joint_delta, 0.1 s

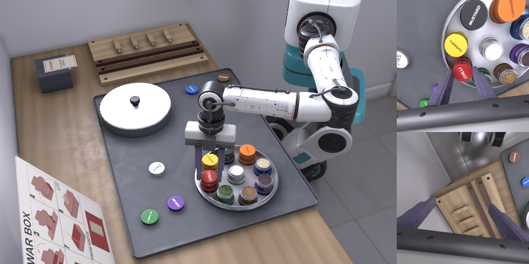R joints 125 17 -107 67 -57 98 -133, 514 -107 253, 0 0 -100, 0 100 0, 128. L joints 79 107 -79 104 85 -90 94, 276 614 55, -1 14 -99, -99 -12 0, 46. Torso joints 269. Base. Camera 100 1378 983, 19 -69 -69, -97 -25 -1

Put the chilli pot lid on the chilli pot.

R500499500498500501500500 L499500498501499503501512 B500500500
